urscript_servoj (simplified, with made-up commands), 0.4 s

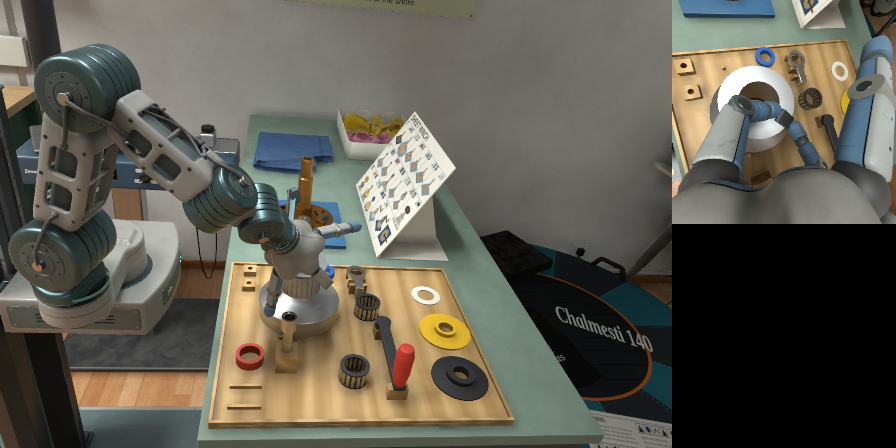R joints 90 -76 9 127 -40 19 64, 460 -55 981, 41 52 -75, 60 -77 -21, 20, tips 0 -18 157, 116 0 145, 0 21 157, -116 0 145. Torso joints 582. Base. Camera 374 -851 1550, 13 86 -50, 99 -9 10
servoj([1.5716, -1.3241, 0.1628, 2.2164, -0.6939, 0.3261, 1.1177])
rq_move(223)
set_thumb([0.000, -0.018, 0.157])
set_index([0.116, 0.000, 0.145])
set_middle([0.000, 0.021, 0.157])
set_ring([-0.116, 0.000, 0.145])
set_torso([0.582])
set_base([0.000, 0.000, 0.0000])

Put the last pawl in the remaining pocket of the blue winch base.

servoj([1.5591, -1.3210, 0.1400, 2.2000, -0.6878, 0.3687, 1.1499])
rq_move(247)
set_thumb([0.000, -0.013, 0.154])
set_index([0.105, 0.000, 0.153])
set_middle([0.000, 0.011, 0.153])
set_ring([-0.106, 0.000, 0.152])
set_base([0.000, 0.000, -0.0001])
